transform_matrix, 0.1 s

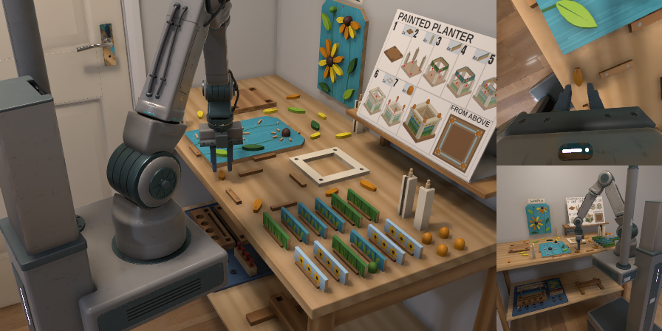R 371 213 42, 1 0 -100, 88 -48 1, 30. Base. Camera -302 -877 739, 50 72 -48, 82 -57 -1
matrix: 0.477 0.879 0.010 0.371 0.879 -0.477 0.003 0.213 0.008 0.008 -1.000 0.042; gripper: 0.030
base: 0.000 0.000 0.000

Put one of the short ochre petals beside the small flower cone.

matrix: 0.477 0.879 0.010 0.371 0.879 -0.477 0.003 0.213 0.007 0.007 -1.000 0.038
